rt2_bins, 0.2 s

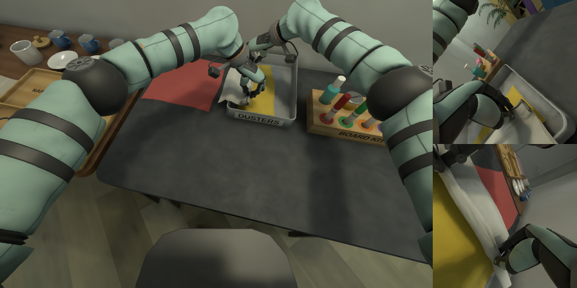R 737 -133 66, 35 -8 -93, 23 97 0, 1, tips 13 31 104, 18 44 104, 4 44 105. L 581 -104 63, 8 -1 -100, 23 97 0, 0, tips 12 -34 103, 18 -46 105, 4 -47 104. Base. Head 0 49. Camera 183 -1 467, 48 0 -88, 0 -100 0

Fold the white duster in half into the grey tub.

0 125 115 120 128 132 128 255 128 128 128 128 128 128 128 128 128 125 115 122 127 128 128 255 128 128 128 128 128 128 128 128 128 128 128 128 128 128
